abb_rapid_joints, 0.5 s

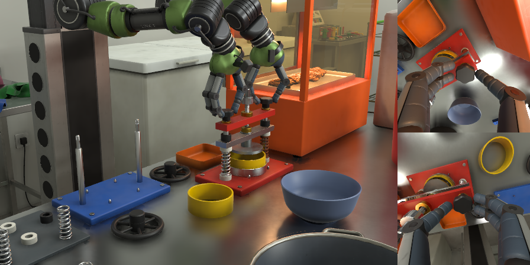R joints -15 18 78 36 -79 111, 570 -29 200, 0 -1 -100, -15 -99 1, 37, tips 0 -29 145, 12 25 146, -12 25 146. L joints -17 13 84 -37 -82 -111, 567 142 198, -2 -1 -100, 62 79 -2, 35, tips 0 28 144, 12 -23 146, -12 -24 146. Torso joints 837. Base. Camera 1282 -932 488, -63 72 -29, 75 66 0
T_ROB_R: MoveAbsJ [-14.7,17.5,77.5,36.2,-79.4,111.4], vmax, fine, tool0;
T_ROB_R: g_MoveTo 36.6;
T_ROB_R: Set_thumb [0.0,-28.6,145.1];
T_ROB_R: Set_index [11.5,25.1,146.4];
T_ROB_R: Set_middle [-11.5,25.0,146.1];
T_ROB_L: MoveAbsJ [-16.7,12.8,83.8,-36.6,-82.2,-111.3], vmax, fine, tool0;
T_ROB_L: g_MoveTo 34.8;
T_ROB_L: Set_thumb [0.0,28.4,144.4];
T_ROB_L: Set_index [11.5,-23.2,146.4];
T_ROB_L: Set_middle [-11.5,-23.7,146.1];
Set_torso [836.8];
Set_base [0.0,0.0,0.0];

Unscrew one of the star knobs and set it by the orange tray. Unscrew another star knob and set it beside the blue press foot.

T_ROB_R: MoveAbsJ [-20.1,11.3,85.9,8.0,-57.8,167.1], vmax, fine, tool0;
T_ROB_R: g_MoveTo 28.4;
T_ROB_R: Set_thumb [0.0,-21.6,144.3];
T_ROB_R: Set_index [11.5,21.0,145.5];
T_ROB_R: Set_middle [-11.5,22.4,146.1];
T_ROB_L: MoveAbsJ [-10.9,6.3,92.1,-8.7,-59.1,-166.4], vmax, fine, tool0;
T_ROB_L: g_MoveTo 12.7;
T_ROB_L: Set_thumb [0.0,12.3,140.3];
T_ROB_L: Set_index [11.5,-10.7,142.5];
T_ROB_L: Set_middle [-11.5,-11.6,142.8];
Set_base [0.2,0.0,0.0];
